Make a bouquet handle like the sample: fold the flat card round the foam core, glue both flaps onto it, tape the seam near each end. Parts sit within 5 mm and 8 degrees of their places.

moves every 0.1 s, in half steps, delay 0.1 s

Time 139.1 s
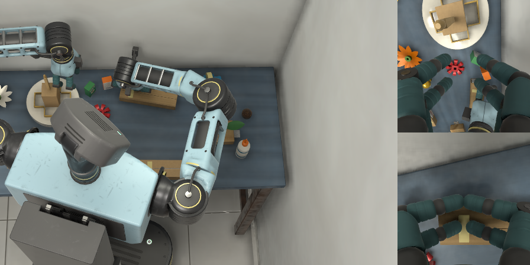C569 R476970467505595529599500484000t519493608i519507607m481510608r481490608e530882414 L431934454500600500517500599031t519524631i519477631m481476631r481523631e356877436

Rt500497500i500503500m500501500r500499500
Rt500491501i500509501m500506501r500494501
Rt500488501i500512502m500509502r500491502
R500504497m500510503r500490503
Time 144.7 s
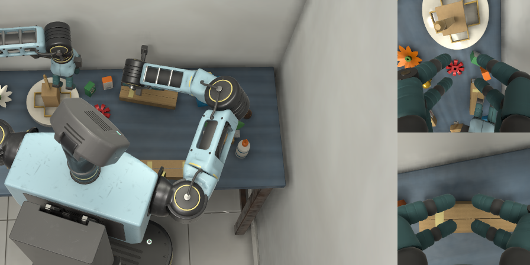C569 R490960464511594533599493488015t519484608i519515608m481515608r481484608e544872408 L431934454500600500517500599031t519524631i519477631m481476631r481523631e356877436

R656460446470476502500t500502500i500498499m500498499r500503499e615468414
R658462445468474503500t500502499i500497499m500497499
R658466445466474505500t500500501i500501501m500501501r500500501
R658472445467474506500m500501501
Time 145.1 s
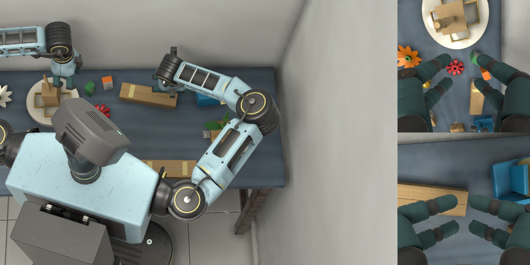C569 R513954457507598520600493501010t519486608i519513608m481513608r481487608e561868395 L431934454500600500517500599031t519524631i519477631m481476631r481523631e356877436

R656480446469476508500
R643494448473480507500r500499501
R623506455479484505500
R587518467485488503500
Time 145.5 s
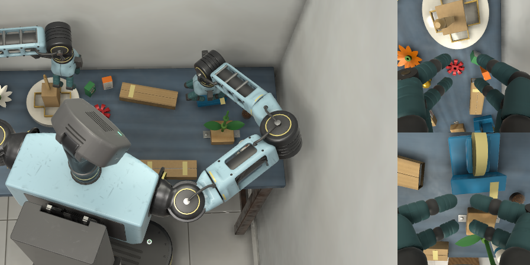C569 R536951449501600505599498514013t519486610i519515609m481514609r481486609e571869382 L431934454500600500517500599031t519524631i519477631m481476631r481523631e356877436

R555524477
R526520488
hold
hold
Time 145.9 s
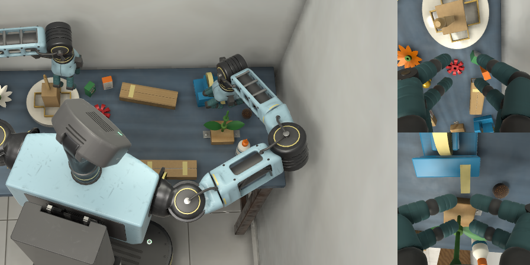C569 R545955445500600500598500518013t519486610i519515609m481514609r481486609e572871380 L431934454500600500517500599031t519524631i519477631m481476631r481523631e356877436

R500500497
Re498496504
hold
hold
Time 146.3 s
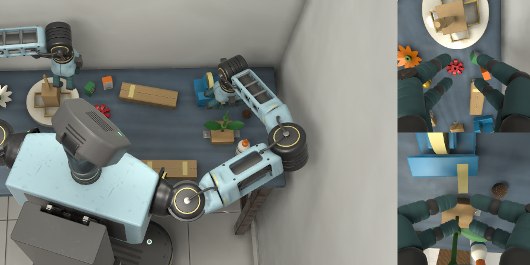C569 R545955445500600500598500518013t519486610i519515609m481514609r481486609e572871380 L431934454500600500517500599031t519524631i519477631m481476631r481523631e356877436

hold
R499510498
R498524497
R498538497
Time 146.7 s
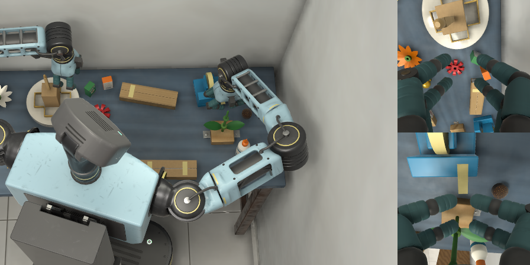C569 R545956445500600500598500518013t519486610i519515609m481514609r481486609e572871380 L431934454500600500517500599031t519524631i519477631m481476631r481523631e356877436

R499546496
R500542497
R500534497
R499520498
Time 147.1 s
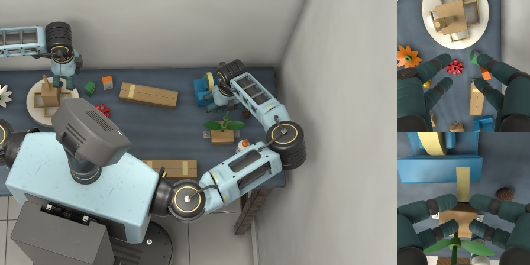C569 R545963445500600500598500518013t519486610i519515609m481514609r481486609e572874382 L431934454500600500517500599031t519524631i519477631m481476631r481523631e356877436

hold
hold
Rt500506500i500495500m500495501r500505500
hold
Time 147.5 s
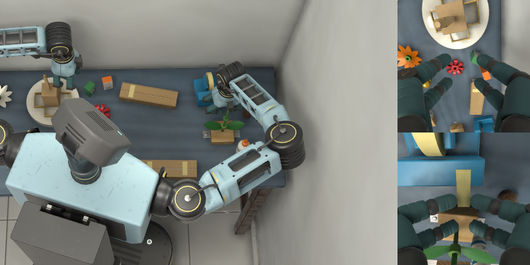C569 R545964445500600500598500518011t519487610i519514609m481513609r481487609e571874382 L431934454500600500517500599031t519524631i519477631m481476631r481523631e356877436

Rt500506499i500495500m500495500r500505500
Rt500499499i500500499m500495500r500505500
Ri500501500m500495500r500505500
Rt500501499i500499499m500499499r500501499
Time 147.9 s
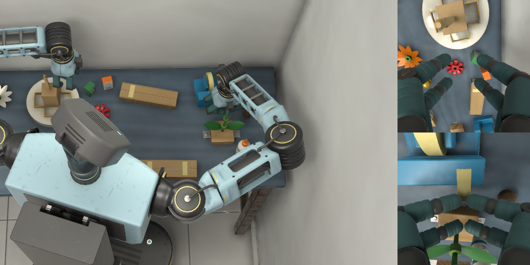C569 R545964445500600500598500518006t519489609i519511609m481507609r481493609e572874382 L431934454500600500517500599031t519524631i519477631m481476631r481523631e356877436

Rt500504498i500496498m500498497r500502497
hold
Rt500503499
Ri500497499m500500499r500500499
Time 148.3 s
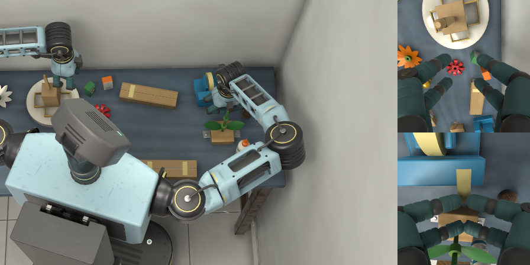C569 R545964445500600500598500518004t519490609i519511609m481507608r481493608e572874382 L431934454500600500517500599031t519524631i519477631m481476631r481523631e356877436

hold
hold
R500496497m500499500r500501500
R500490497
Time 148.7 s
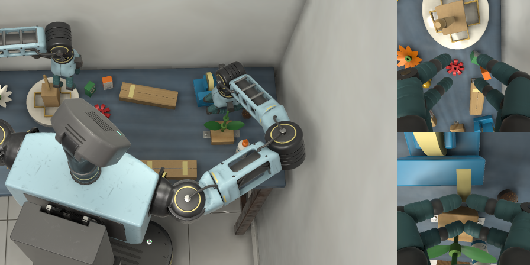C569 R545964445500600500598500518004t519490609i519511609m481507607r481493607e572874382 L431934454500600500517500599031t519524631i519477631m481476631r481523631e356877436

R500482497i500496498
R500474500i500497498
R499466498
R496456498
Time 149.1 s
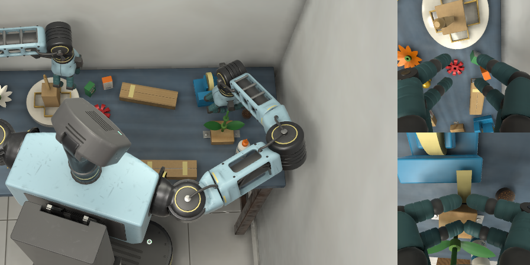C569 R545961445500600500598500518004t519491609i519511609m481507608r481493608e572873381 L431934454500600500517500599031t519524631i519477631m481476631r481523631e356877436

R480444500498504501500e495474504
R457438502494508502500
R420446506490516503500
R384462507484524502500
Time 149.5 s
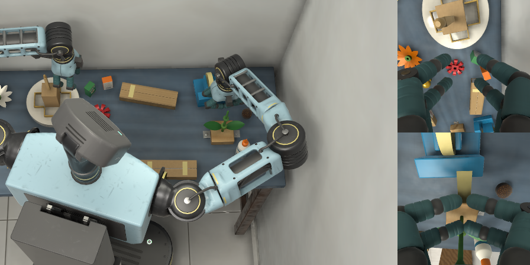C569 R540952445499600498599501514004t519491609i519511609m481507608r481493608e571869382 L431934454500600500517500599031t519524631i519477631m481476631r481523631e356877436

R359482511481530501500
R348502512478532501500
R347520510480532500500e412512596
R355536509480532500500
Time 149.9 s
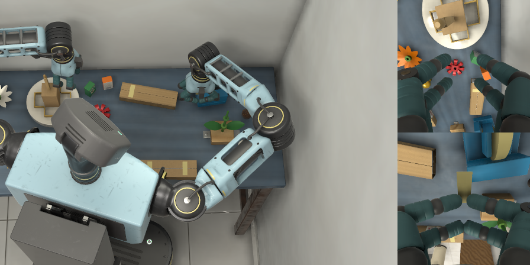C569 R518951447498599488600501498004t519491609i519511609m481507608r481493608e561869395 L431934454500600500517500599031t519524631i519477631m481476631r481523631e357877436

R376548506484526499500
R402554504488520501500i500496497
R435550503493514500500
R463542500
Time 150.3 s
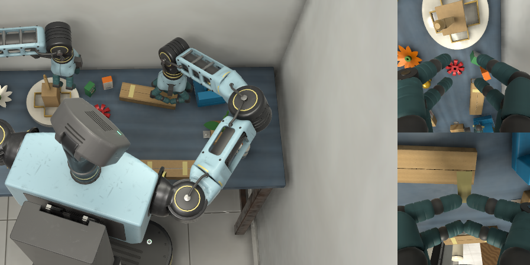C569 R501959448497598480599500486004t519491609i519511609m481507608r481493608e549874406 L431934454500600500517500599031t519524631i519477631m481476631r481523631e356877436

R484528499
Rt500502499i500497498
hold
hold
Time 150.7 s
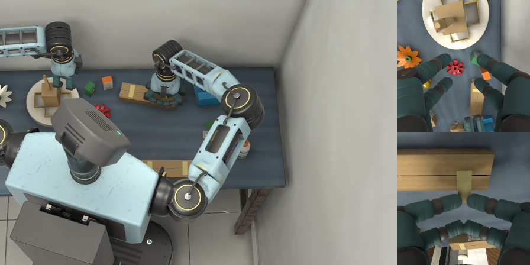C569 R499962448497598480599500484004t519491609i519511609m481507608r481493608e547876407 L431934454500600500517500599031t519524631i519477631m481476631r481523631e356877436

hold
R500502497496500501500
R499504498491500501500
R499512498481500501500
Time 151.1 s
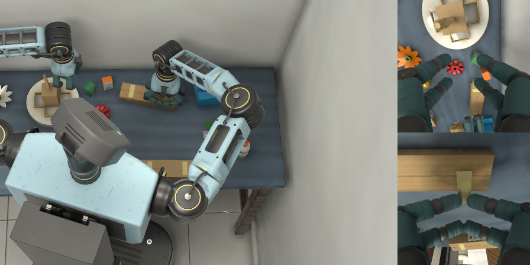C569 R499963448496598478599500484004t519491609i519511609m481507608r481493608e546877407 L431934454500600500517500599031t519524631i519477631m481476631r481523631e356877436

R500518500474500502500
R500524500473500500500
R499526498476500500500
R499524498
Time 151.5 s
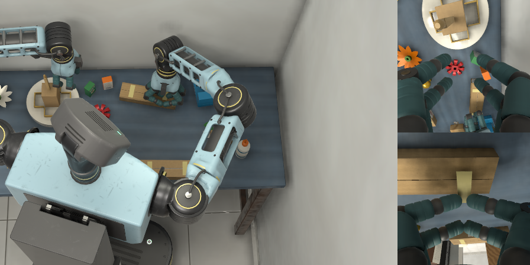C569 R499966449496594465599498484004t519491609i519511609m481507608r481493608e541882410 L431934454500600500517500599031t519524631i519477631m481476631r481523631e356877436

R499520496
R500516497498500504500
R502514496
R500512497501500504500
